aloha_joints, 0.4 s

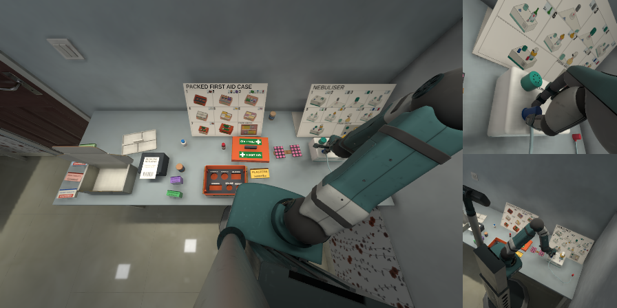R joints 25 33 134 -25 -12, 468 -181 98, -3 -13 -99, 97 -26 0, 4, tips 16 33 124, 19 59 125, 7 45 62. Torso joints 694. Base. Camera -4 190 822, 39 12 -92, 29 -96 0
[0.435, 0.572, 2.340, -0.430, -0.216, 0.04, 0.016, 0.033, 0.124, 0.019, 0.059, 0.125, 0.007, 0.045, 0.062, 0.694, 0.000, 0.000, 0.000]

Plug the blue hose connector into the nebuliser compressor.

[0.434, 0.575, 2.336, -0.427, -0.215, 0.00, 0.019, 0.053, 0.117, 0.020, 0.039, 0.117, 0.007, 0.045, 0.062, 0.694, 0.000, 0.000, 0.000]
